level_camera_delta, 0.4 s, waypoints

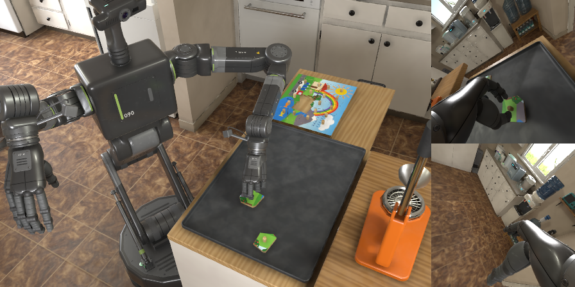R -402 643 533, 0 100 0, 14 0 -99, 96, tips 15 -12 123, 21 106 124, 4 106 125, -13 107 122, -28 104 102. L 29 1049 884, 1 100 0, 23 0 97, 27, tips 15 -26 124, 23 -68 126, 6 -68 125, -10 -40 66, -22 -40 59. Base. Camera 1102, -6 68 73, 100 8 0

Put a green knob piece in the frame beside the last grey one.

R500500501 L501506502500500500501t500499500i500502500m500502500r500500500l500500499 B500500500
